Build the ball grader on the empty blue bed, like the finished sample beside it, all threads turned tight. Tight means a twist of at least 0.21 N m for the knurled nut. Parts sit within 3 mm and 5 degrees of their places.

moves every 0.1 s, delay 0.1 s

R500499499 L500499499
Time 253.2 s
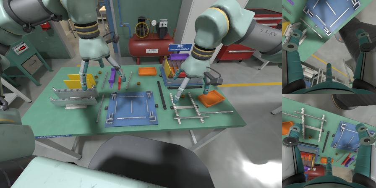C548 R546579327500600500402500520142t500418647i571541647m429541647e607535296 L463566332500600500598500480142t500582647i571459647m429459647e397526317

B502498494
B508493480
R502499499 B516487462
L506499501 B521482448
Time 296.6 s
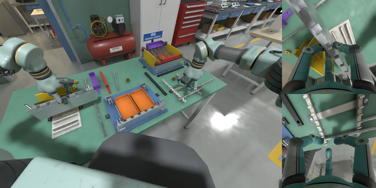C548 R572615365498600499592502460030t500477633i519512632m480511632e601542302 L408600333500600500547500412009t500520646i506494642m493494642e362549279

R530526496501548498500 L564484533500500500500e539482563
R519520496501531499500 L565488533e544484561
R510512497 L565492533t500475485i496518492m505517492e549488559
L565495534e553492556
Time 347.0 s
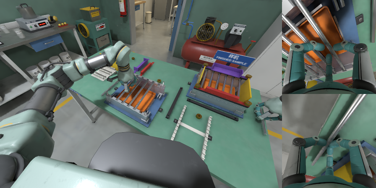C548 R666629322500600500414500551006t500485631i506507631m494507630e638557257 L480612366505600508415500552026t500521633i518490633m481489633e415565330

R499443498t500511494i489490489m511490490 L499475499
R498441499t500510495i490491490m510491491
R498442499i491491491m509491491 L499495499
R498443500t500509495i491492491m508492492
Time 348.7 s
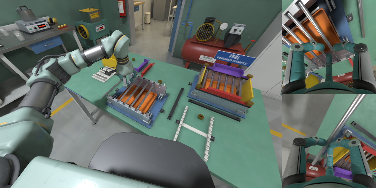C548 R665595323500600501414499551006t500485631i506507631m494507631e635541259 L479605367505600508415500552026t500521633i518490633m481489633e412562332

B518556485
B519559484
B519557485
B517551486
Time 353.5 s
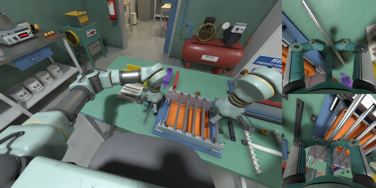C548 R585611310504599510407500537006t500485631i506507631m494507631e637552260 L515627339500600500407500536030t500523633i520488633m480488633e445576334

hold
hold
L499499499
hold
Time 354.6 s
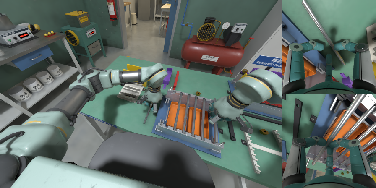C548 R585611310504599510407500536006t500485631i506507631m494507631e637552260 L515627339500600500407500536030t500523633i520488633m480488633e445576334

R496499500 L497505500
R497501499 L497505500e498501500
R498503499500500500500e499500502 L498506499e499500500
R499504499e499500501 L499506499e499497501
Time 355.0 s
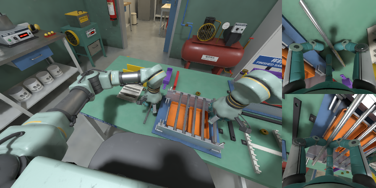C548 R585612310505599511407500536006t500485631i506507631m494507631e637552261 L515630339500600500407500536030t500523633i520488633m480488633e445576334

R499504499 L499506499
R499504499 L499506499
R499505499 L499506499
R499505499 L499506499
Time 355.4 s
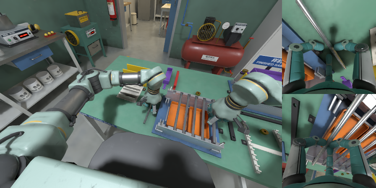C548 R585614311504599511407500536006t500485631i506507631m494507631e637552261 L515632339500600500407500536030t500523633i520488633m480488633e444576334

R499505499 L499504499
R498504499
R499504499
R499504499
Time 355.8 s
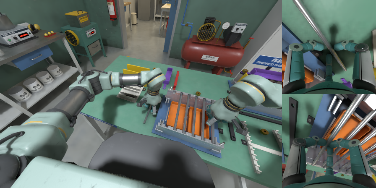C548 R585616310504599511407500536006t500485631i506507631m494507631e637554261 L515633339500600500407500536030t500523633i520488633m480488633e445577334

hold
R499501499
hold
hold
Rt500508496 L499500500
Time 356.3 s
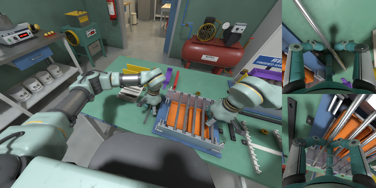C548 R585617311504599511407500536006t500485631i506507631m494507631e637554261 L515633339500600500407500536030t500523633i520488633m480488633e445577334

L499501500t500495500i496502500m504502500
Rt500505497i498495495m502495496 Lt500488500i490506500m510506500
Rt500499500i506500500m494500500 Lt500496498i495503497m505503497
Rt500495502i512504502m489503502 Lt500494495i490506492m510506492
Rt500494501i512504502m488504502 Lt500490491i486509487m514509487
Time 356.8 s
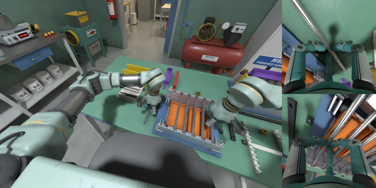C548 R585617311504599511407500536008t500484631i507507630m493507630e637554261 L515634339500600500407500536016t500516633i514491633m486491633e445577334

Rt500495501i511504502m489504502 Lt500489492i487508489m513508489
Rt500498500i505502501m495502501 Lt500487493i488509491m512509491
Ri501500500m499500500
R499496499m501499500 L499495499
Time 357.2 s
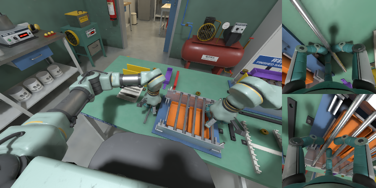C548 R585617310504599511407500536028t500478632i519511633m481511632e637554261 L515634339500600500407500536009t500515630i508492628m492492628e445578334

R501486500 L501483498i489510490m511510490
R506474502t500496500i503502500m497502500 L505468496501500499500
R522463508498500501500t500495500i504502500m496503500 L515449491502500499500
R539459514497500501500 L525435485503500499500
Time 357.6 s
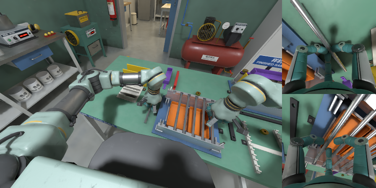C548 R586613311504599511407500536030t500476632i520512633m480511632e637551259 L516628338500600500407500536008t500515631i507492630m492492630e446573335

R555464521496500502500i502501500 L535427481504500498500
R563477523495499502500 L540430478505500498500
R561506522495499502500 L545456476506500498500
R554534520496500501500 L546486475506500498500
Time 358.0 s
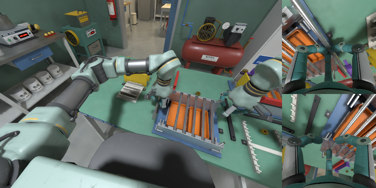C548 R604603318502600506407500536036t500473632i523513633m477513632e639547254 L527606333502600505407500536008t500515631i507492630m492492630e459558336

R546554517496500501500 L536512480
R540559515497500500500e497522509 L522523488503500498500
R529551510 L509519494
R518539506 L502510497
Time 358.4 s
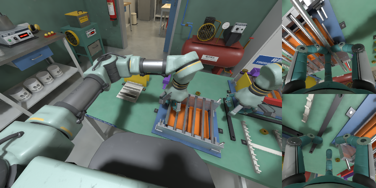C548 R617617323500600501407499536037t500473632i523513633m477513632e638552255 L538608327503599510407500536008t500515631i507492630m492492630e468560334

R508522502
R503510500500500500500
hold
hold
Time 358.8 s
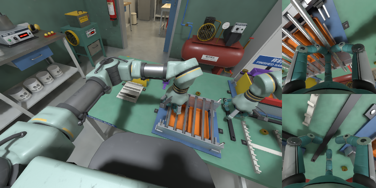C548 R623628325500600500407500536037t500473632i523513633m477513632e638556256 L539611327504599510407500536008t500515631i507492630m492492630e468563334

hold
hold
R498499499 L499499500
R497501500 L499502501500501501500
R497504500 L499504501
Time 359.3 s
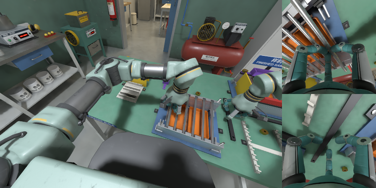C548 R623628325500600500407500536037t500473632i523513633m477513632e638556257 L539611327504599510407500537008t500515631i507492630m492492630e468563334

R498505500 L499505500
R499505499 L499505500
R499505499 L499504499
R499505499 L498504499
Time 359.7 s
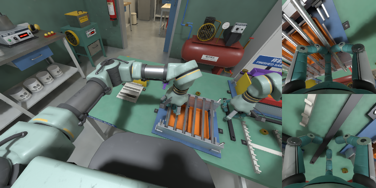C548 R622630325500600500407500536037t500473632i523513633m477513632e638557257 L539614327503599510407499537008t500515631i507492630m492492630e469564334

R499505499 L498504499
R499505499 L499505499
R499505499 L499505499
R499504499 L499505499
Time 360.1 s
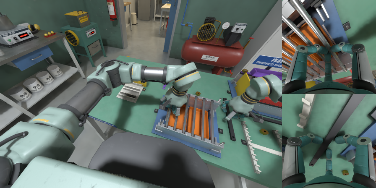C548 R622633325500600500407500536037t500473632i523513633m477513632e638559257 L539616327504599510407499537008t500515631i507492630m492492630e469565334

L499505499
L499504499
hold
R498498499
